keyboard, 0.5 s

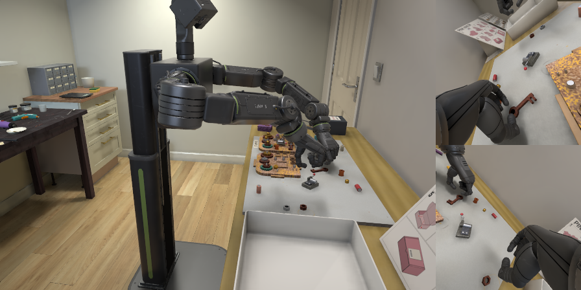R 263 366 793, 1 100 1, 100 -1 2, 5, tips 14 26 90, 15 52 91, 6 36 62, -9 34 56, -19 34 49. L 395 457 1037, 0 100 0, -28 0 96, 9, tips 14 -24 90, 15 -55 91, 5 -37 63, -8 -33 55, -18 -33 49. Base. Camera 1314, 0 35 94, 100 0 0

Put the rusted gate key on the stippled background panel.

R> x1 L> a6 f19 s12 q4
